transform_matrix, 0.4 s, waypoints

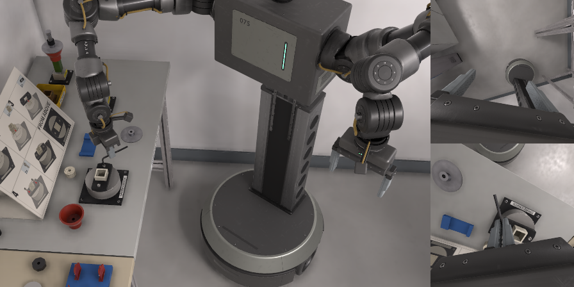R 517 -304 106, -2 5 -100, 31 95 4, 4. L 416 445 464, 0 0 -100, 0 -100 0, 110. Camera 1184 621 1413, -52 -39 -76, -60 80 0
right matrix: -0.949 0.313 -0.024 0.517 0.311 0.949 0.052 -0.304 0.039 0.042 -0.998 0.106; gripper: 0.004
left matrix: 1.000 0.000 0.000 0.416 0.000 -1.000 0.000 0.445 0.000 0.000 -1.000 0.464; gripper: 0.110

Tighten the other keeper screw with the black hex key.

right matrix: -0.927 0.376 -0.021 0.518 0.374 0.926 0.053 -0.302 0.039 0.042 -0.998 0.103; gripper: 0.000
